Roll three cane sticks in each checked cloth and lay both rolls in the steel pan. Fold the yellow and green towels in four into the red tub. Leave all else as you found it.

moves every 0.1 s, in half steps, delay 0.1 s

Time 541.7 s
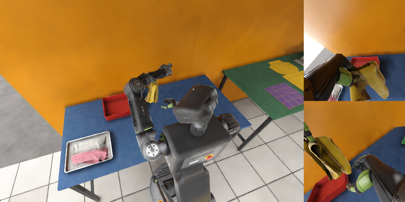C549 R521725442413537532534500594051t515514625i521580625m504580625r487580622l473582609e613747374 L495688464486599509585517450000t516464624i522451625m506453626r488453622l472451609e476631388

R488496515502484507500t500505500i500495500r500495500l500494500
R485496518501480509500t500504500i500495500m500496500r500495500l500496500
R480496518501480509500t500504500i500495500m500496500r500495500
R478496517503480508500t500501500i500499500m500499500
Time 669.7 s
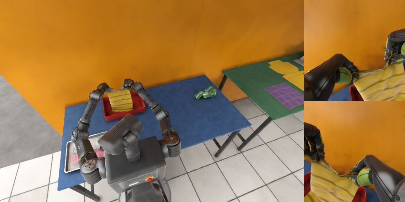C549 R439717483459587527472459587000t516539624i522552626m507550626r488543620l472549609e518728412 L405715472518587546528540413000t515461625i523448626m504447627r488453622l472451609e377721367

R492526525506500502500 L492526525507500503500
R493528523506502502500 L493526523506500500500
R493528523507502503500 L493526523506500500500
R494526521 L494524521506500502500
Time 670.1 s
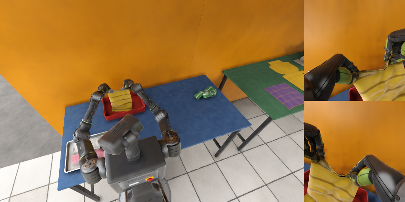C549 R438723489458585531473455585000t516539624i522552626m507550626r488543620l472549609e517730411 L403721478517585550527545415000t515461625i523448626m504447627r488453622l472451609e379724367

R492524520504500501500 L494524521506500502500
R492524520504500501500 L494524521
R494524521506500502500 L494524521504500501500
R495524519 L495522519504500501500
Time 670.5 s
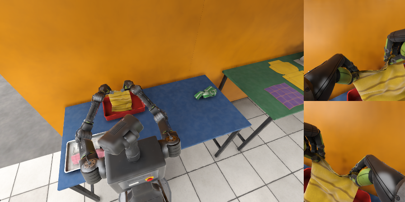C549 R436728494457584533473453584000t516539624i522552626m507550626r488543620l472549609e515731410 L401726483516584552527547416000t515461625i523448626m504447627r488453622l472451609e381725368

R495524519504500501500 L495524519504500501500
R495522519504500500500 L495524519504500501500
R495522519504500500500 L495524519504500501500e510498506
R495522517504500501500 L495522519504500501500
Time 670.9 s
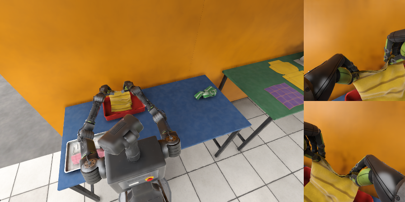C549 R434734499456583535473450583000t516539625i522552626m507550626r488543620l472549609e513731410 L400732488515583554526550417000t515461625i523448626m504447627r488453622l472451609e384727369

R495524517506500502500 L495520517506498500500
R494522515 L496522516
R495520513504502501500 L496522516504500501500
R499510508 L497510507
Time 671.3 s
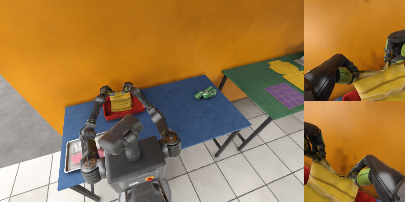C549 R433739503456581538474448581000t516539625i522552626m507550626r488543620l472549609e510731409 L398737492515581557526552419000t515461625i523448626m504447627r488453622l472451609e386727371

hold
L501496496
R501496496
hold
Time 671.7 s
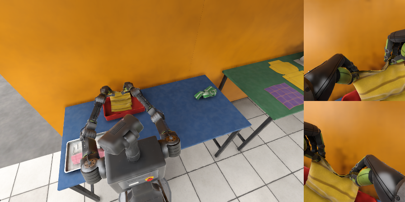C549 R433740504455581539474447581000t516539625i522552626m507550626r488543620l472549609e509731409 L398738493514581557526553419000t515461625i523448626m504447627r488453622l472451609e387727371

hold
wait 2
R507476483497500501500 L507476483497500501500
R513456466493498502500 L513454466493500502500
R518448460491498501500e527496508 L514446458491500501500
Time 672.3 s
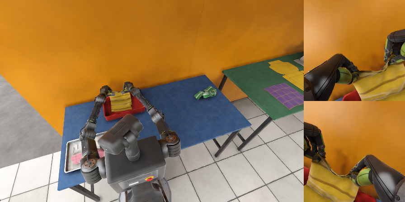C549 R434736501455581537474449582000t516539625i522552626m507550626r488543620l472549609e512731409 L399734490514582556526551418000t515461625i523448626m504447627r488453622l472451609e385726370

R517450462491500501500e525492508 L515448461491500501500t502478492i497513495m500508496
R516450463491500501500 L516450463491500501500t502475489i497515494m500509495
R519452462491500501500 L518452464491500501500t502476491i497514495m500509496
R521452463491500501500 L520452460492500499500t502480493i497512496m501508497
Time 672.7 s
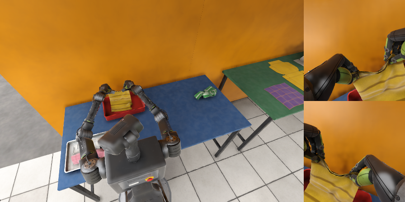C549 R437727494454583532474454585000t516539625i522552626m507550626r488543620l472549609e516731410 L402725483513585551525547415000t515461625i523449626m503448626r488453622l472451609e382724369

R523452462492498499500 L522450459492498499500
R526450461492498499500 L524450460492498499500t503479492
R528452461492500499500 L528452461492500499500
R527458463492500499500 L529458464492500499500i500513495e497472507
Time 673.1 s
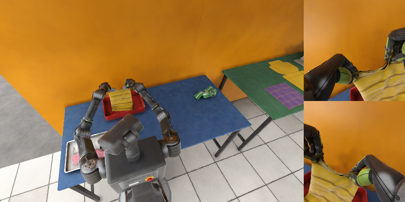C549 R442717485454585527474459587000t516539624i522552626m507550626r488543620l472549609e520729412 L407715474513588546527541413000t514461625i520448626m504448627r488453622l472451609e380720369

R528464468494498500500 L528460468492500499500
R527468474494498500500 L525466473494500500500t503477492i499514495m501508496
R528472479 L528470477t502479492i498512495
R528476479497500501500 L528474479497500501500
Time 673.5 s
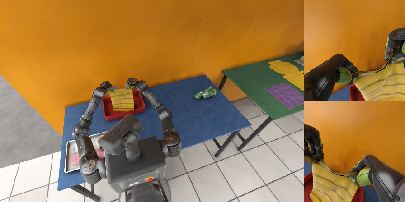C549 R448710479455586522474463589000t516539624i522552626m507550626r488543620l472549609e524727413 L413707468514590541527537411000t515461625i522449626m504448627r488453622l472451609e380715371

R528478479497500501500 L527476480497500503500
R528480483497500501500 L529478481
R529482486497500501500 L530480484497500501500
R530486490497500501500 L530484488496500500500
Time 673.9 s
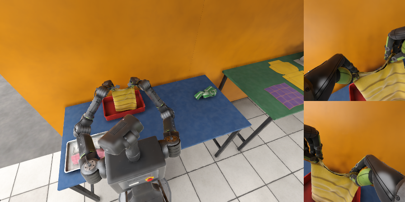C549 R454706475454586521474464590000t516539624i522552626m507550626r488543620l472549609e528726413 L419702464513591540526536410000t515462626i522450625m504448627r488453622l472451609e382713373

R529490492496500500500 L529488492
R517494494 L517492496
L505496498
hold
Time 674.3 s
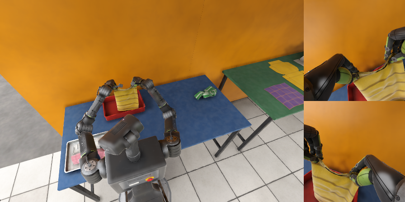C549 R459705474454586519474466590000t516539624i522552626m507550626r488543620l472549609e531726413 L424700463512592538526534410000t515462625i522450625m504448627r488453622l472451609e385710375

hold
hold
hold
L500498496
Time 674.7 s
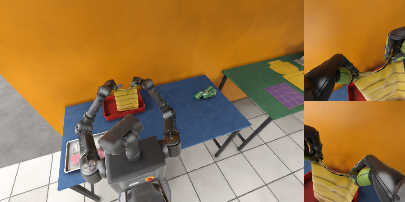C549 R458705474454587519474466590000t516539624i522552626m507550626r488543620l472549609e531726413 L424701463513592538526534410000t515462625i522450625m504448627r488453622l472451609e385710375

hold
R499498497
L499498497
hold
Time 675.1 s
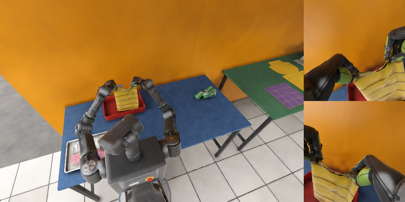C549 R458705474454587519474466590000t516539624i522552626m507550626r488543620l472549609e531726413 L424701463513592538526534410000t515462625i522450625m504448627r488453622l472451609e385711375

hold
hold
hold
hold
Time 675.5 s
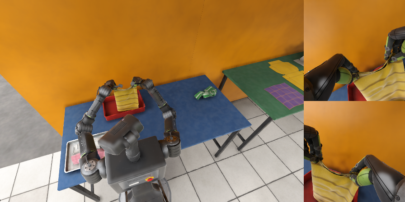C549 R458705474454587519474466590000t516539624i522552626m507550626r488543620l472549609e531726413 L423701463513592538526534410000t515462625i522450625m504448627r488453622l472451609e385711375

hold
hold
hold
hold
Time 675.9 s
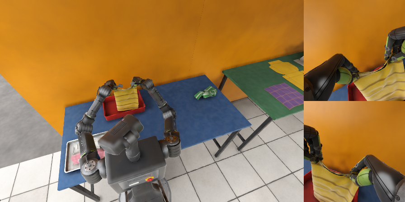C549 R458705474454587519474466590000t516539624i522552626m507550626r488543620l472549609e531726413 L423701463513592538526534410000t515462625i522450625m504448627r488453622l472451609e385711375

hold
hold
hold
hold
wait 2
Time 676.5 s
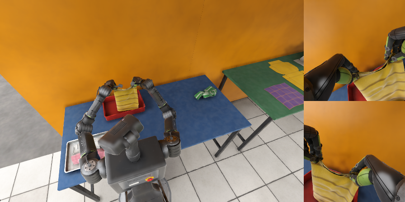C549 R458705474454587519474466590000t516539624i522552626m507550626r488543620l472549609e531726413 L423701463513592538526534410000t515462625i522450625m504448627r488453622l472451609e385711375

hold
R501500498 L499498497499500502500
R497508503501500503500 L497504503499500504500
R495518507500500506500 L496510509498500506500
R492522510497500507500 L494514510497500507500
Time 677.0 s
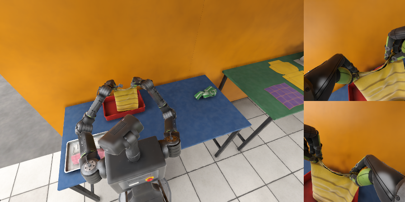C549 R458706475452586519474466590000t516539624i522552626m507550626r488543620l472549609e531727413 L423702464511592538526534409000t515462625i522450625m504448627r488453622l472451609e385710375

R489522511498500506500 L492514510499502508500
R486522509498500506500 L487512510500500506500
R481520510498500506500 L483512511498500506500
R477516508500500506500 L479510509498500506500
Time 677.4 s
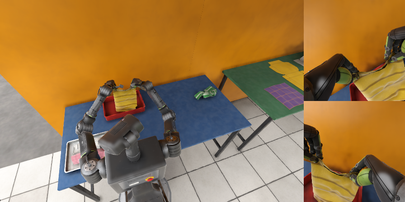C549 R455712477448584517476466591000t516539625i522552626m507550626r488543620l472549609e530730411 L421705466506593536524534409000t515462625i522450625m504448627r488453622l472451609e385710375

R476514506500500506500 L476508506
R474510501 L474504501501500503500
R472504495 L473502498501500503500
R469500492502502501500 L470500495
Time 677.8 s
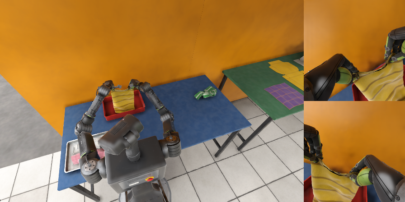C549 R449715479446582517477466591000t516539625i522552626m507550626r488543620l472549609e526732410 L415707468503593536522534409000t515462625i522450625m504448627r488453622l472451609e383711374

R469500492 L469500492502500501500
R466502493502500501500 L467500491
R466500493 L468502494
R466502493503500499500e482492502 L465504495503500499500
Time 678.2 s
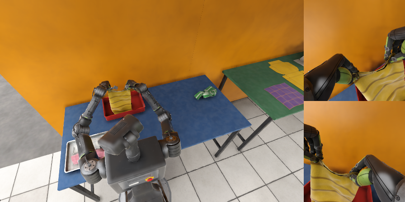C549 R441716478445582518477465591000t516539625i522552626m507550626r488543620l472549609e521732410 L407708467503593536522535409000t515462625i522450625m504448627r488453622l472451609e379712371

R466502493503500497500e487484506 L465506495503500497500
R471502497504502495500e491482507 L467510496504500495500
R476502501506502496500e492484505 L474512501504502495500
R485506505506500496500 L483514506504502495500
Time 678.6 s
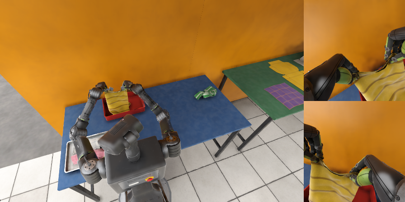C549 R435717478448583521477463590000t516539625i522552626m507550626r488543620l472549609e519729411 L400710467506592539523537410000t515462625i522450625m504448627r488453622l472451609e375715367

R492508510506500496500 L492516510506500496500
R497512514506500496500 L496520511506500496500
R496512516506500496500 L494518515508500495500
R496514516506500496500 L493522517508500495500
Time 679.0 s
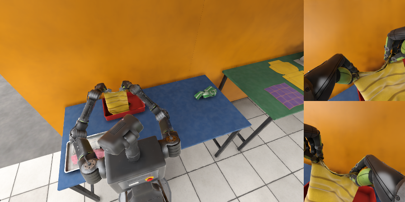C549 R433720481451584524475460588000t516539625i522552626m507550626r488543620l472549609e518729411 L399715470509590543524540412000t515462625i522450625m504448627r488453622l472451609e375719366

R496514516506502496500 L495522517506500496500
R498508510505502498500 L498514510
hold
hold
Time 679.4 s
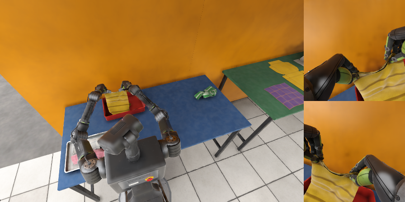C549 R433722484453584527475458587000t516539625i522552626m507550626r488543620l472549609e517729411 L398718473511588545525542413000t515462625i522450625m504448627r488453622l472451609e376722366

R501496496500500500500
hold
R501498498
L503498499
L504496500
hold
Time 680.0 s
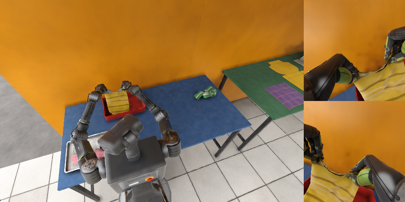C549 R433722484453584527475458587000t516539625i522552626m507550626r488543620l472549609e517729411 L398718473511588545525542413000t515462625i522450625m504448627r488453622l472451609e376722366

hold
hold
R504492506497494501500 L507490498499496502500
R507486516496488505500 L511480498499490504500
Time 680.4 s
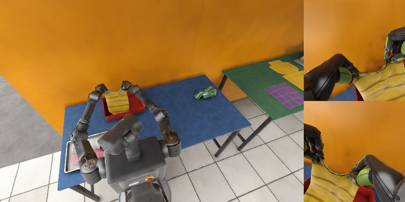C549 R432722484452584526474458587000t516539624i522552626m507550626r488543620l472549609e517728411 L398718473510589545526542413000t515462625i522450625m504448627r488453622l472451609e376721366

R508484518495488507500 L513476499496488505500
R508486514495488507500 L513480499496486505500e512476518
R507486509496490505500 L511482498497488503500
R507488505497492503500 L510482497497492501500
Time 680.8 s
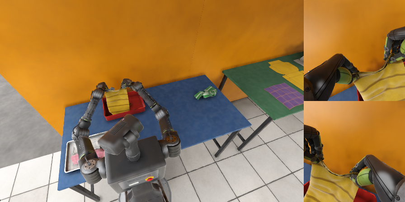C549 R433719487447583519468460586000t516539624i522552626m507550626r488543620l472549609e517725413 L400714473504590544532541414000t515462625i522450625m504448627r488453622l472451609e378718369

R505486504499494502500 L508484497497494501500
R505490504499494502500 L508486497497494503500
R506492502497494501500 L508488497499494504500
R506492500497496501500 L508490497499494502500
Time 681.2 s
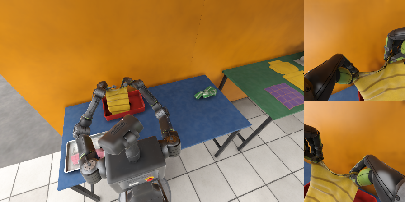C549 R434717489445582515464461585000t516539624i522552626m507550626r488543620l472549609e518723413 L402711473500591542535539415000t515462625i522450625m504448627r488453622l472451609e381715371

R503492499499498502500 L506494496
R501496498
hold
hold
hold
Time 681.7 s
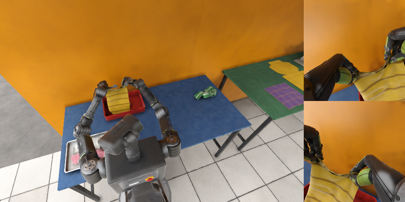C549 R435717489444582513463461585000t516539624i522552626m507550626r488543620l472549609e518722414 L402711473499591542537539416000t515462625i522450625m504448627r488453622l472451609e382714372

R500498504500498500500 L500496504
R499498513502498501500 L501496513501500503500
R500498517504498501500 L502498516503498503500
R500498517504498501500 L503498514504498501500
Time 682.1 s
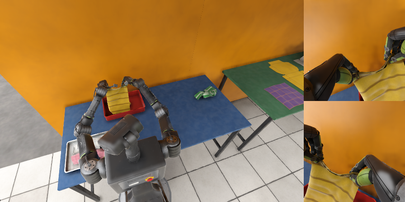C549 R434717491444582513463461584000t516539624i522552626m507550626r488543620l472549609e517721414 L402710475498591542537540416000t515462625i522450625m504448627r488453622l472451609e383713373

R501498515504500501500 L501496513504498501500
R499496514504500501500 L501496513
R499498514504498501500 L501498515504498501500
R501498515 L501498513
